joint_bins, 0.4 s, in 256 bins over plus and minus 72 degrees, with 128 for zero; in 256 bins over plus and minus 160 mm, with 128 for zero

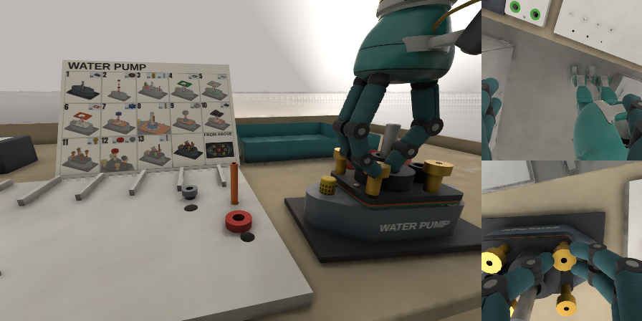R joints 54 90 -31 135 100 -94 -6, 311 -298 111, -1 0 -100, 39 92 -1, 15, tips 0 -16 145, 12 16 145, -12 17 146. L joints 138 85 -82 101 -51 115 -37, 344 275 398, 0 0 -100, 0 -100 0, 126, tips 0 75 145, 12 -74 147, -12 -74 147. Torso joints 472. Base. Head -29 18. Camera 190 -45 187, 83 -45 -31, -48 -88 0

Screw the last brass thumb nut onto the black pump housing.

131 129 125 129 129 129 218 1 128 127 129 128 128 128 128 128 129 128 128 128 128 128 128 128 255 128 128 128 128 128 128 128 128 128 128 128 128 128 128 128
